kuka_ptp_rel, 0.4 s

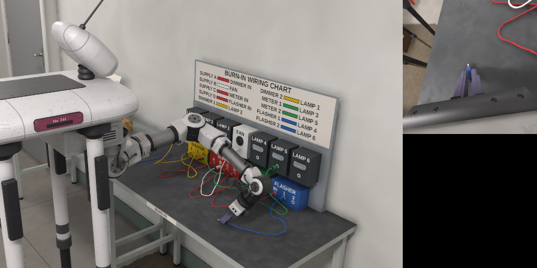R joints -2 101 110 96 -110 -103 162, 590 -235 26, -18 56 -81, 95 31 0, 10. Torso joints 595. Camera -460 -1277 922, 62 70 -35, 76 -65 4

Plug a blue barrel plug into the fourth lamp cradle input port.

PTP_REL {A1 -4.07, A2 4.40, A3 -4.30, A4 0.75, A5 -11.74, A6 -0.49, A7 -13.36}
GRIP(0.0)
SET_torso({t1 -1.0})
